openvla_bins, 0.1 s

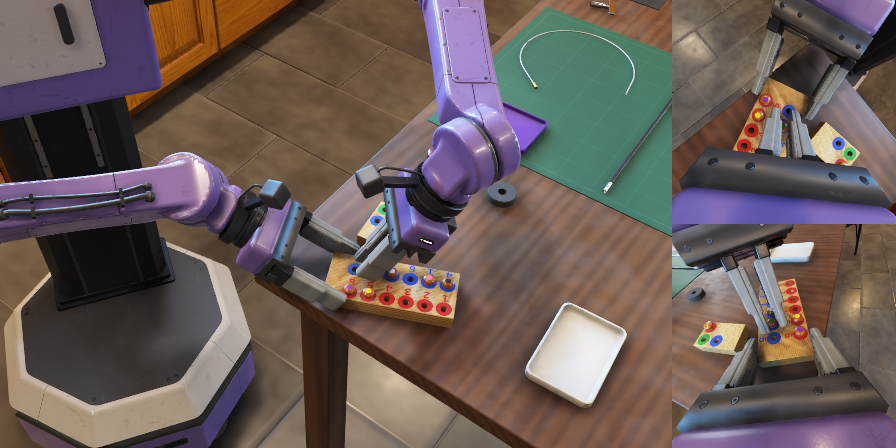R 5 61 944, 84 48 25, -22 72 -66, 69. L 41 48 934, -51 60 62, -5 -74 67, 13. Camera 1564, 1 -67 -74

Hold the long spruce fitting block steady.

128 128 128 128 128 128 160 128 128 128 128 128 128 1
